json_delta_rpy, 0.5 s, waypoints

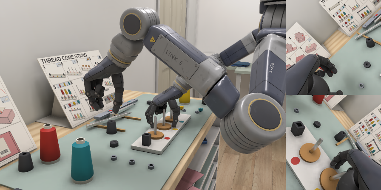R 427 112 34, 1 -1 -100, 92 39 0, 60, tips 15 9 124, 24 83 125, 6 84 125, -10 40 62, -22 40 55. L 478 395 170, 0 0 -100, -99 16 0, 41, tips 15 -19 124, 24 -75 125, 7 -75 125, -10 -40 66, -21 -39 60. Base. Camera 117 961 372, 40 -88 -25, -91 -42 0

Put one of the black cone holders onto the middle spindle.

{"right": {"position": {"x": -1.8, "y": -15.9, "z": 75.2}, "rotation": {"roll": 0.0, "pitch": 0.0, "yaw": -2.5}, "thumb": {"thumb_x": 0.4, "thumb_y": 0.4, "thumb_z": 0.0}, "index": {"index_x": 0.0, "index_y": 0.4, "index_z": 0.0}, "middle": {"middle_x": 0.0, "middle_y": 0.5, "middle_z": 0.0}, "ring": {"ring_x": 0.0, "ring_y": 0.0, "ring_z": 3.2}, "little": {"little_x": 0.8, "little_y": -1.0, "little_z": 4.6}}, "left": {"position": {"x": 43.6, "y": -75.9, "z": -31.8}, "rotation": {"roll": -0.2, "pitch": 0.2, "yaw": -6.6}, "grip": 0.41, "thumb": {"thumb_x": 0.1, "thumb_y": -0.4, "thumb_z": -0.2}, "index": {"index_x": 0.0, "index_y": 1.2, "index_z": 0.0}, "middle": {"middle_x": 0.0, "middle_y": 1.1, "middle_z": 0.0}, "ring": {"ring_x": 0.0, "ring_y": 0.0, "ring_z": 0.5}, "little": {"little_x": 0.0, "little_y": 0.0, "little_z": -0.2}}}
